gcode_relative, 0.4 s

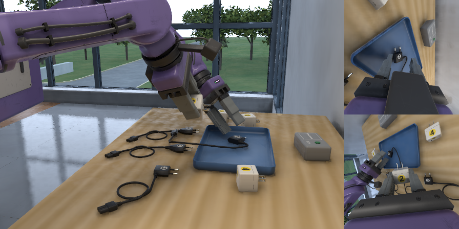R 581 -114 147, 34 52 -78, -6 -82 -57, 39. L 675 64 49, 58 -31 -75, 49 -61 63, 49. Camera 603 -741 302, -10 96 -27, 100 10 -2

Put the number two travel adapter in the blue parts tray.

T1 G91 G1 X0.0 Y0.0 Z0.0 A0.0 B0.0 C0.0 S29.0
T2 G91 G1 X-31.8 Y38.7 Z62.7 A8.6 B6.4 C0.4 S52.4
